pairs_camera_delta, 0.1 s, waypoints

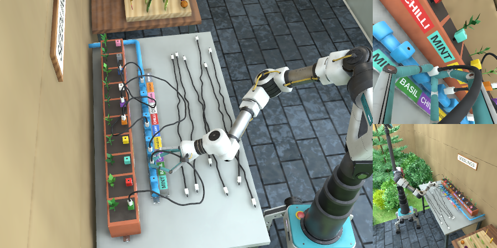R -139 153 1708, -89 30 34, -24 -95 21, 11, tips 0 -10 196, -8 9 193, -12 6 198. Base. Camera 2294, 0 -62 -78

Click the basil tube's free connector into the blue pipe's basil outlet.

position x=-1 y=-1 z=-2 rotation rx=+0.1 ry=+0.7 rz=-0.5 grip=+55 thumb thumb_x=+0 thumb_y=+38 thumb_z=-18 index index_x=-29 index_y=-30 index_z=-24 middle middle_x=+50 middle_y=-28 middle_z=-32 | base forward=+0 left=+1 turn_left=+0.0
